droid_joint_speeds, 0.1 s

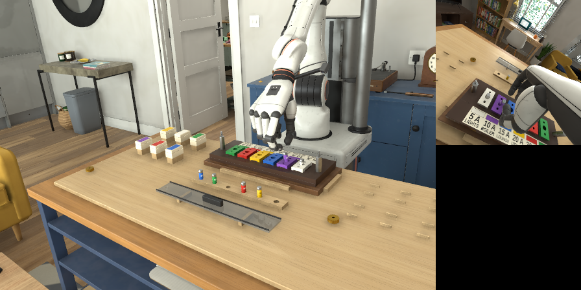R joints -13 -19 136 -13 27 13, 498 126 936, 3 13 -99, 100 0 3, 15, tips 24 41 154, 24 92 156, 9 62 105, -14 57 94, -30 56 84. Torso joints 407. Base. Camera 1372 619 1358, -71 -60 -37, -62 78 -7

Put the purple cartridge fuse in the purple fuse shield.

[0.22, -0.04, 0.06, 0.92, -0.10, -0.82, 0.89, 0.000, 0.000, 0.000, 0.000, 0.000, 0.000, 0.000, 0.000, 0.000, 0.000, 0.000, 0.000, 0.000, 0.000, 0.000, 0.000, 0.000, 0.000, 0.00]
